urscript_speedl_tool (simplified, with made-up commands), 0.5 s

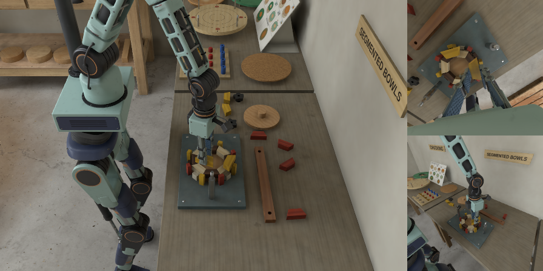R 3 903 854, 1 100 -1, -39 0 -92, 25. Base. Camera 1042, 0 69 72, 100 0 0

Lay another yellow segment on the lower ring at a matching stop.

speedl(in_tool([-0.007, 0.002, 0.032, 0.00, 0.00, -0.02]), a=5)
rq_move(229)
set_base([0.000, 0.000, 0.000])
